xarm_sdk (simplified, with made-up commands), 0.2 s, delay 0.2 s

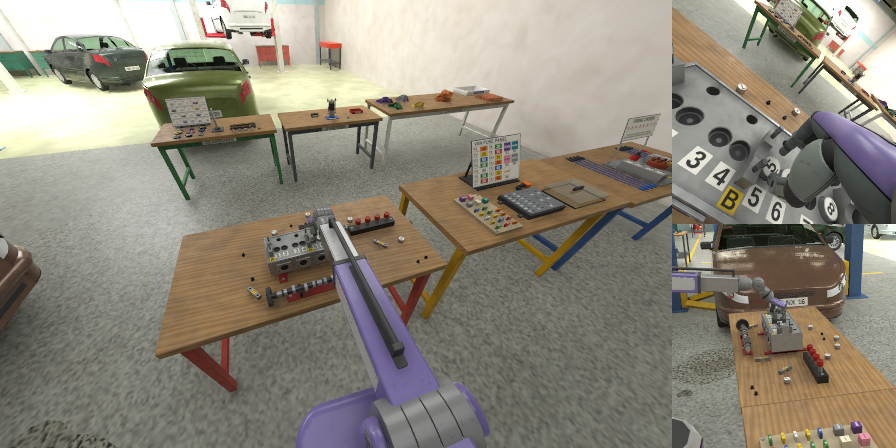R 806 69 154, 0 5 -100, 100 8 0, 10, tips 15 25 121, 15 68 123, 7 32 71, -8 28 66, -17 30 57. Base. Camera 38 151 905, 72 -18 -67, -25 -97 0
arm.set_servo_cartesian([806.5, 69.0, 153.6, 179.8, -2.8, 94.8])
arm.set_gripper_position(96)
arm.move_thumb(15.4, 24.6, 121.1)
arm.move_index(15.5, 68.0, 123.0)
arm.move_middle(6.7, 32.1, 70.9)
arm.move_ring(-7.6, 27.9, 65.5)
arm.move_little(-16.8, 30.4, 57.2)
base.move(0.0, 0.0, 0.0)

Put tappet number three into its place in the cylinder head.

arm.set_servo_cartesian([804.3, 10.3, 208.0, 180.0, -2.2, 93.1])
arm.set_gripper_position(255)
arm.move_thumb(15.4, 14.0, 122.1)
arm.move_index(15.4, 80.8, 123.0)
arm.move_middle(6.7, 33.0, 80.5)
arm.move_ring(-8.7, 31.0, 76.0)
arm.move_little(-17.8, 31.4, 65.2)
